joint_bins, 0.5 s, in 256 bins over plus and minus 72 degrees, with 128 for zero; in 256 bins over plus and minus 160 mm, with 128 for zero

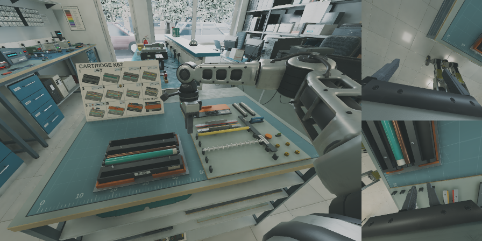R joints 100 46 -103 91 104 -90 -32, 457 -231 94, -16 2 -99, 96 -24 -16, 26. L joints 2 113 11 113 116 -92 25, 333 390 220, 0 0 -100, 0 -100 0, 110. Torso joints 416. Base. Head -25 37. Camera 119 -37 424, 72 -34 -60, -42 -91 0

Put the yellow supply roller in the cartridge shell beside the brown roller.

131 158 126 137 114 133 108 67 128 128 128 128 128 128 128 255 128 128 128 128 128 128
